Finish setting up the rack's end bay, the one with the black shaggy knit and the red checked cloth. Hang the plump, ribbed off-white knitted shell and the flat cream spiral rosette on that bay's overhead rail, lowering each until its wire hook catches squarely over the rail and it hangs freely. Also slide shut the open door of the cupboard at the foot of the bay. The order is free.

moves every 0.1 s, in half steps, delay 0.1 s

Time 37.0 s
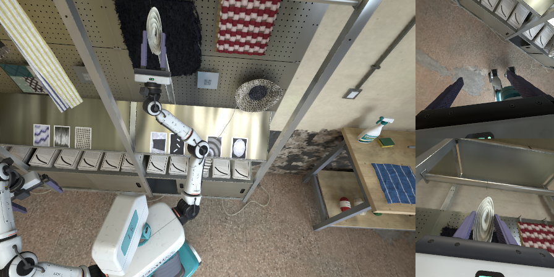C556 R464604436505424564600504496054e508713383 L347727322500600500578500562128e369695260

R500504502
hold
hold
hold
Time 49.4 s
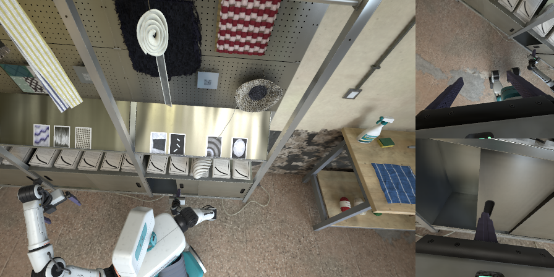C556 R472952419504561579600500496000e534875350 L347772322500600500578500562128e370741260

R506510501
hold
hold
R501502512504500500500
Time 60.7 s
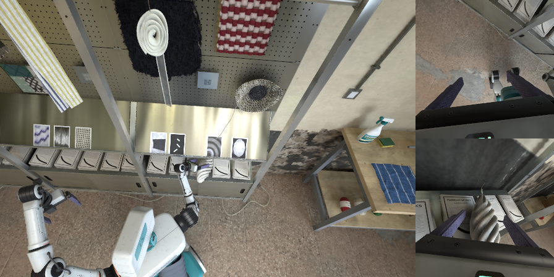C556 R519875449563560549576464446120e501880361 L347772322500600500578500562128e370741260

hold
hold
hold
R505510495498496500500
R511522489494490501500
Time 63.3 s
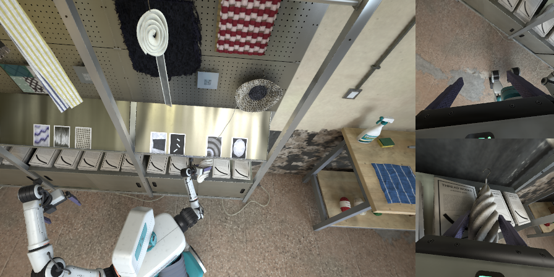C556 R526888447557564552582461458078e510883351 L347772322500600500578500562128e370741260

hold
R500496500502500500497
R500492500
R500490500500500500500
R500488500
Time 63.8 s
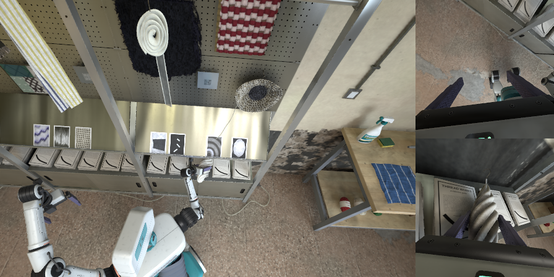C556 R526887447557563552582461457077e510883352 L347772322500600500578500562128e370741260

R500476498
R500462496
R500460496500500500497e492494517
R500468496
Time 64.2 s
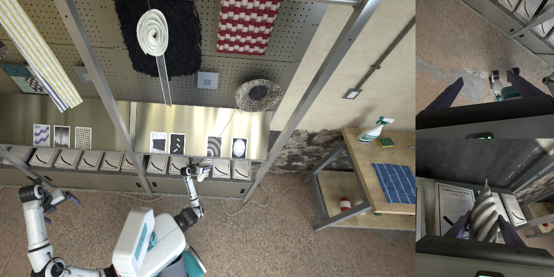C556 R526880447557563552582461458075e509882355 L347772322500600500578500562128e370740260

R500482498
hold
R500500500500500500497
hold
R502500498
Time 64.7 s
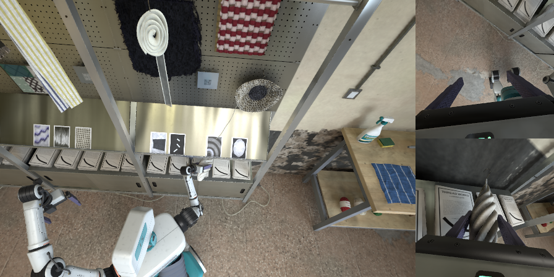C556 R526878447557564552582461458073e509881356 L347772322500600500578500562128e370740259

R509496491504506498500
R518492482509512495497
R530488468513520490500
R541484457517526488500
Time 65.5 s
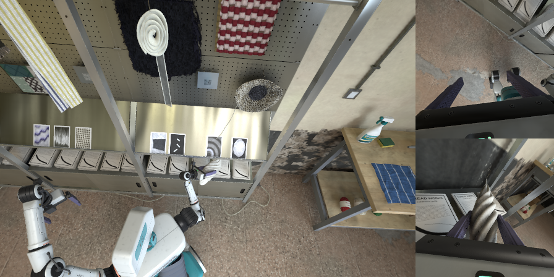C556 R541873431579545541558464427072e513884346 L347772322500600500578500562128e370740259

R557476441517532488500e480512472
R561476436515532488500e468514468
R566472433515532488500e472510471
R568470433514532486500e489504477
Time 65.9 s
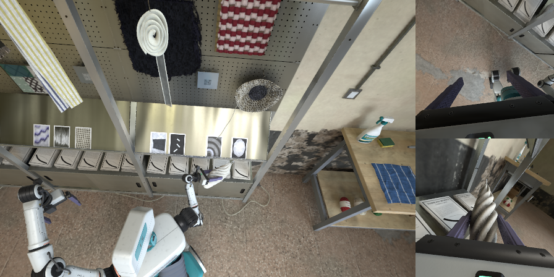C556 R555867417591533525535469412071e508886340 L347772322500600500578500562128e370741260

R570468431514532486500e486504484
R572464429515532488500e493502491
R574458431515532488500
R574450432514532486500
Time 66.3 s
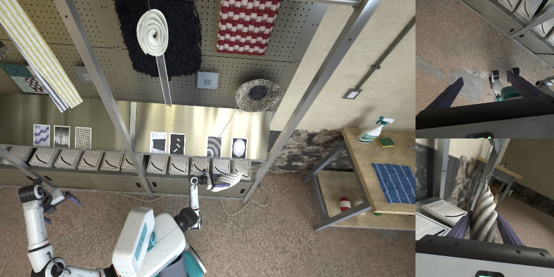C556 R571859402597523505510478403070e508887337 L347772322500600500578500562128e370741260

R573442437514528486500
R567432441514526486500
R560422448514524486500
R553414457514520484500
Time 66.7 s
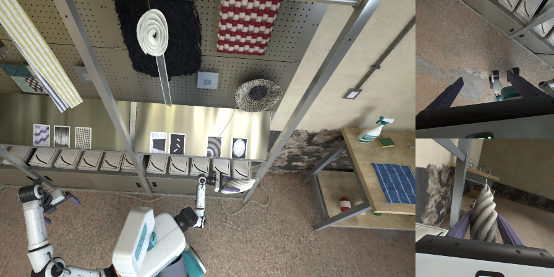C556 R586844389598513487488489401070e515885341 L347772322500600500578500562128e370741260

R544404466514514482500
R535398474514512482500e549474538
R526392483512508480500e549468542
R517390490510506481500e546466543
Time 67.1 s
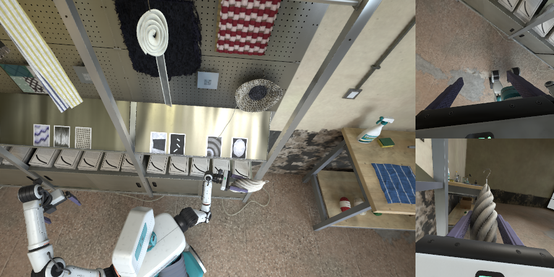C556 R594822383598502478478502402070e525879350 L347772322500600500578500562128e370741260

R509388495510504481500e544462545
R506396499508502481500
R502436500505500487500
hold
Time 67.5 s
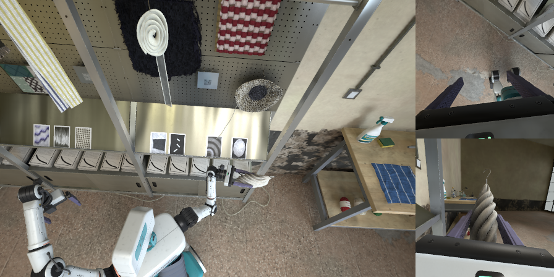C556 R596802382597491476477510403070e533871359 L347772322500600500578500562128e370740259

hold
hold
R498452504501500492500
R495402509504498483500
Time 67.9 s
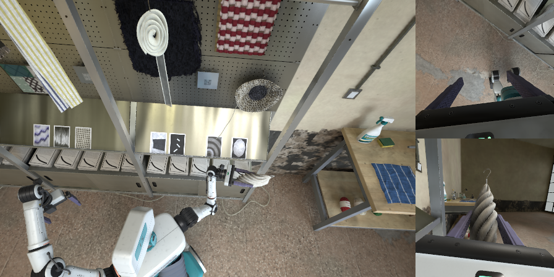C556 R596797382596489476477511403070e534870360 L347772322500600500578500562128e370740259

R492386513506496481500e540444546
R488388516506494481500e539440540
R484390520504494481500e535438538
R483390522504494481500e531436537
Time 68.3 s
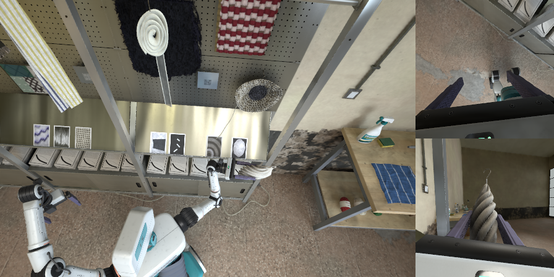C556 R593772386595476478483518403070e542856370 L347772322500600500578500562128e370740259

R481392526502492482500e530432531
R481394526500490482500e525430527
R479394529500488482500e525426523
R478394533500488484500
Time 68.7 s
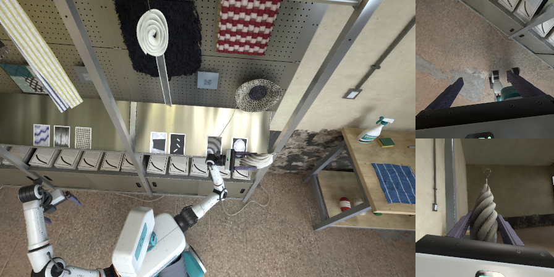C556 R589748392592464484492521403070e549840377 L347772322500600500578500562128e370741259

R478394535498488484500
R478396535498488484500
R478396535498488484500
R476396535496488484500
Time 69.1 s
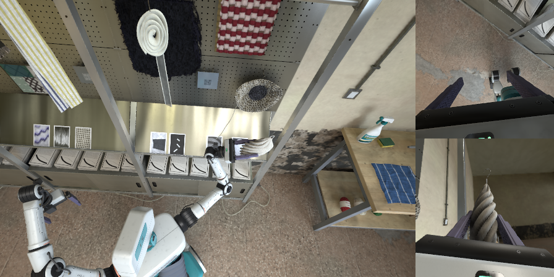C556 R584725399588454492502520402070e554821379 L347772322500600500578500562128e370741260

R476396535494488487500
R476394533494488487500
R476394531494488485500
R476396533494488485500
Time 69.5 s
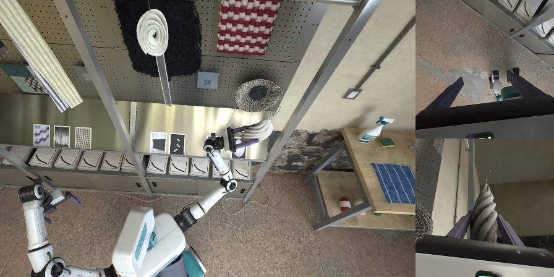C556 R579702406583445501512516402070e556799376 L347772322500600500578500562128e370741260

R476396533492488485500e490418483
R476394531492488485500e484422484
R474396531492486485500e480430484
R473402527492486483500
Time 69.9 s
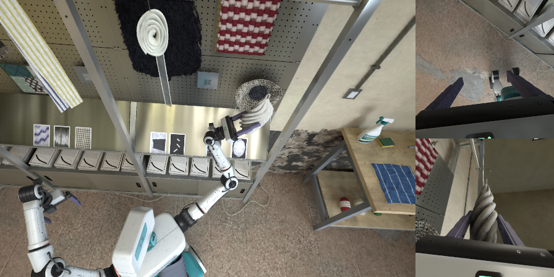C556 R574678413577437510521510403070e553780372 L347772322500600500578500562128e370741260

R478424521494490487500
R488450514497494490500
R493476509
hold
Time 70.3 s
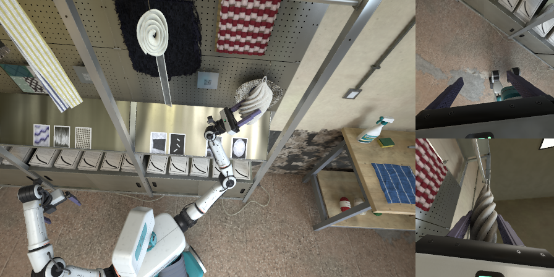C556 R570666416571432516526505404070e549772370 L347772322500600500578500562128e370741260

hold
hold
hold
R500494500e500496502 L500496500e500494500
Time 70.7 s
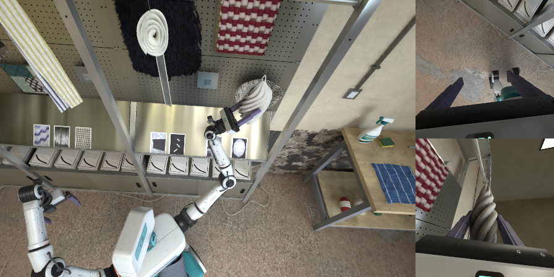C556 R570666416571432516527505404070e550773370 L347772322500600500578500562128e370741260

R500486500e500486500 L500486500e500486500
R500476500e502478500 L500476500e500476498
R500468500e502468500 L500468500e500466498
R500460500e500460500 L500460500e500460500
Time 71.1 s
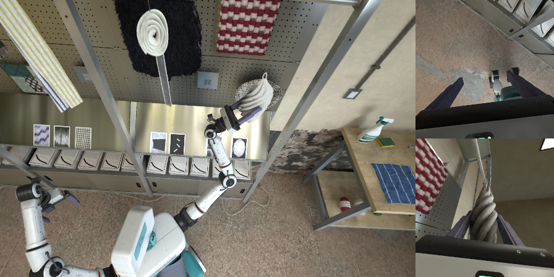C556 R570661417571432516527505404070e550768370 L347767322500600500578500562128e370736260

R500452500e498454498 L500454500e500458504
R500448500e496450498 L500450500e501458506
R500452500e498454498 L500452500e502458504
R500456498e500458500 L500458500e502458502
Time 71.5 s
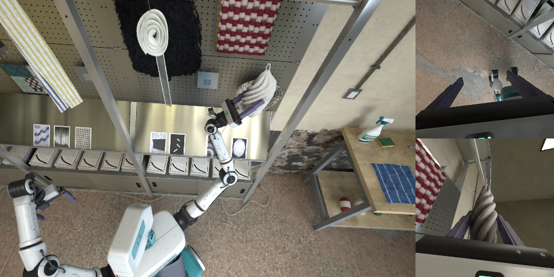C556 R570650417571432516527505404070e549757369 L347756322500600500578500562128e370726261

R500458498e500460500 L500460500e502460500
R500458500e500460500 L500458500e504458502
R500462500e502462500 L498460500e498460498
R500460500e502460500 L500460500e496460498
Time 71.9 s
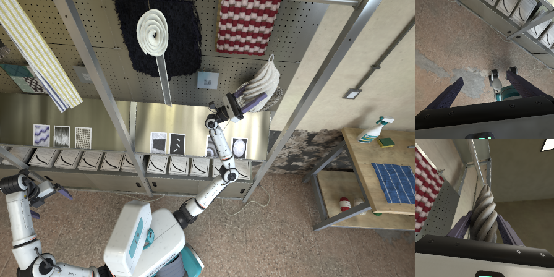C556 R571641416571432516527505404070e549748369 L347747322500600500578500562128e370717261

R500458500e500458500 L500460500e500458500
R498456500e498458500 L500458500e506456501
R500460500e500460500 L500460500e500460498
R500460498e502460500 L500460500e498460498
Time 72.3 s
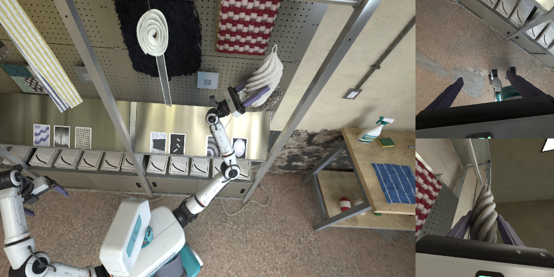C556 R570632417571432516527505404070e549738369 L347738322500600500578500562128e370708261

R500458498e500460500 L498458498e500458500
R500458500e500458500 L500458500e500458500
R500460502e500460500 L500460500e498460498
R500460500e502462500 L500462500e496462498
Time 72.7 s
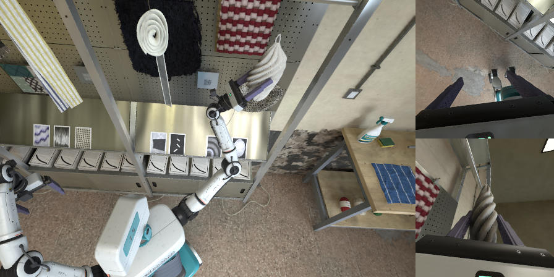C556 R570623417571432516527505404070e549729369 L347729322500600500578500562128e370698261

R500460500e500460500 L500462500e498460498
R500458498e500458500 L500458500e504458502
R500458500e500458500 L500458500e504458502
R500458500e500460500 L500460500e498460498
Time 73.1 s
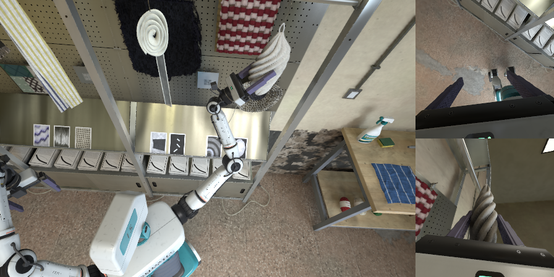C556 R571614416571432516527505404070e549720369 L347720322500600500578500562128e370689261

R500462500e502462500 L500464500e496460497
R500468500e506468501 L500470500e497460492
R500478500e506478503 L500476500e497466492
R500488500 L500486498e500482496
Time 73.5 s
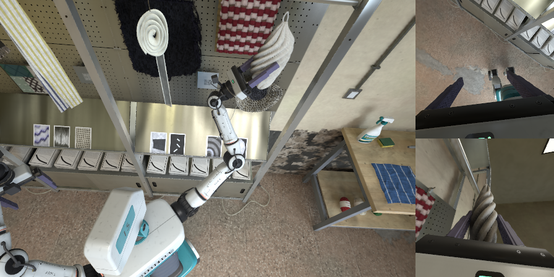C556 R570607416571432516527505404070e550713370 L347713322500600500578500562128e370681260

hold
hold
hold
hold
R497498512500504500500
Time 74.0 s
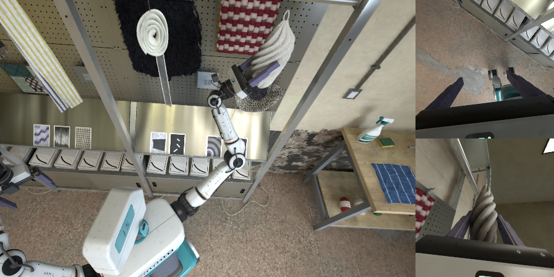C556 R570606416571432516527505404070e550713370 L347712322500600500578500562128e370680259

R497498527500508500500
R497498541500508498500
R498500549500508498500
R500502550
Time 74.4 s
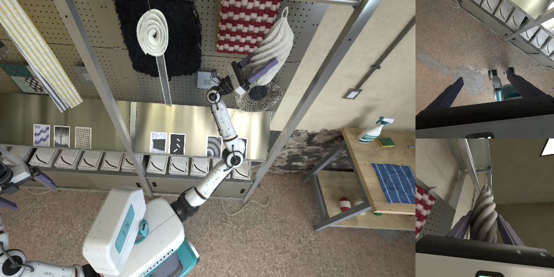C556 R570606423572431512521505402070e544709372 L347712322500600500578500562128e370680259

R500502546
R500508534
R501516522498500500500
R500520514
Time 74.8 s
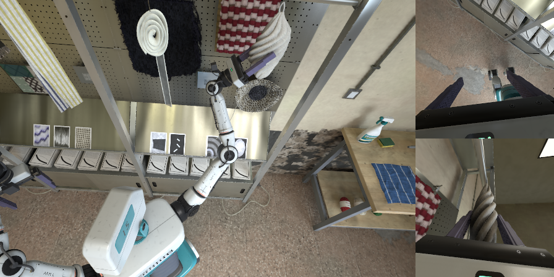C556 R570608431572431510520506402070e540707374 L347712321500600500578500562128e370680259

R501520506
R502518500
R500516498
hold
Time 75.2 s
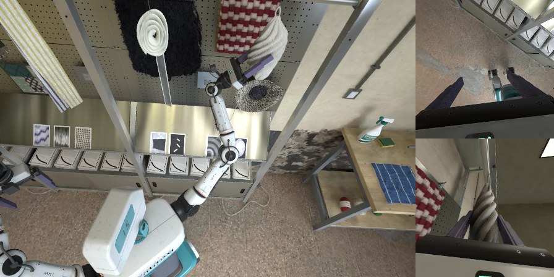C556 R570612433572431511520505402071e543710375 L347712322500600500578500562128e370680259

R500504500
hold
hold
R500498498500500500540
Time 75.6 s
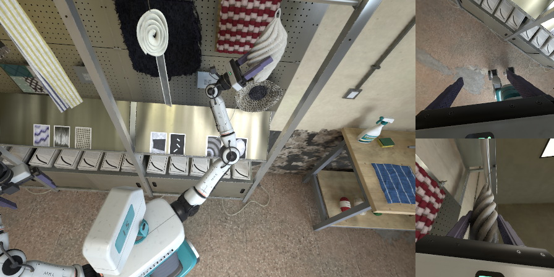C556 R570613433572431511520504402071e544711375 L347712322500600500578500562128e370680259

R500498498500500500540
R500498500502500500540
R500500500502500500540
R500500500500500500540
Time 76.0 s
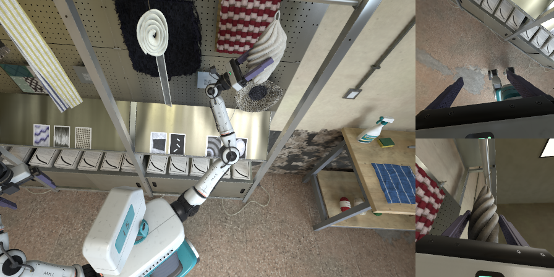C556 R570613433572431511520505402105e543710375 L347712322500600500578500562128e370680259

R502500500500500500523
hold
hold
hold
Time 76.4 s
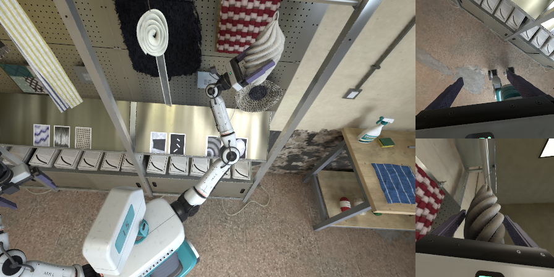C556 R570613433572431511520505402128e543711375 L347712322500600500578500562128e370680259

hold
hold
hold
R496502500
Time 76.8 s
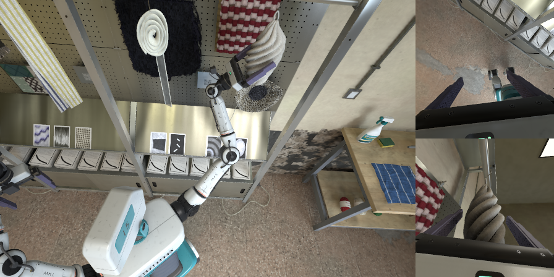C556 R570613433572431511520505402128e543711375 L347712322500600500578500562128e370680259

R486506498
R469510496
R448518490
R428526487
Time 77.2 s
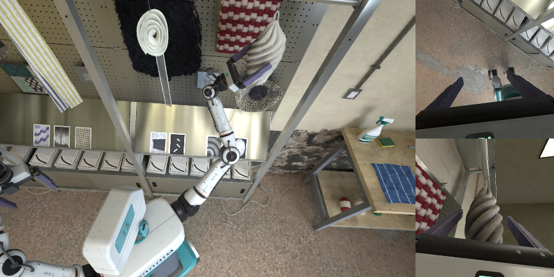C556 R563616432572431511520505402128e544711375 L347712322500600500578500562128e370680259

R417530482
R414534474e493502509
R430542454
R452548435
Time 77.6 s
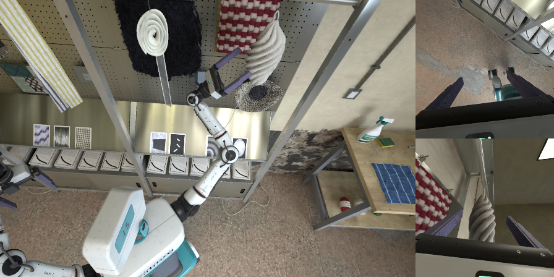C556 R546624425572431512520505402128e544713376 L347712322500600500578500562128e370680259

R471544429
R482538436
R490528451
R496518468
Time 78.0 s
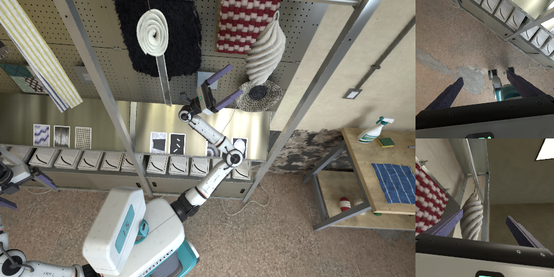C556 R540632412572431512520505402128e549718375 L347712322500600500578500562128e370680259

R498508484
hold
R500500500
hold
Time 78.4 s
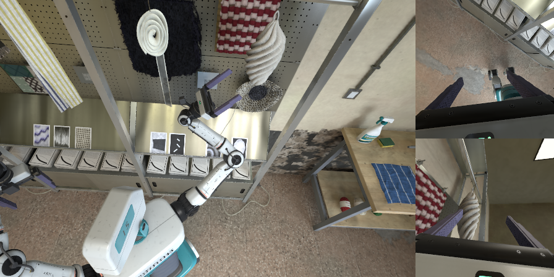C556 R540633410572431511520505402128e550719375 L347712322500600500578500562128e370680259

hold
hold
hold
hold
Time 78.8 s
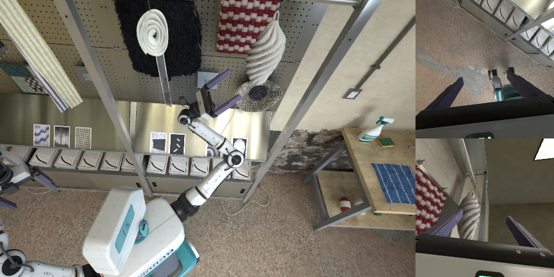C556 R540633410572431511520505402128e550719375 L347712322500600500578500562128e370680259

hold
hold
hold
hold
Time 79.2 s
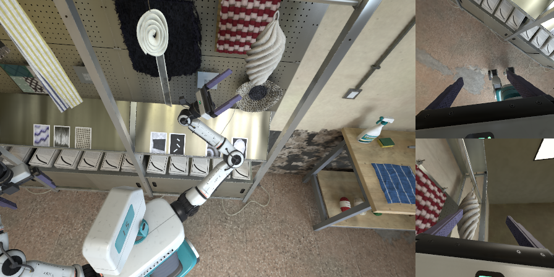C556 R540633410572431511520505402128e550719375 L347712322500600500578500562128e370680259

done
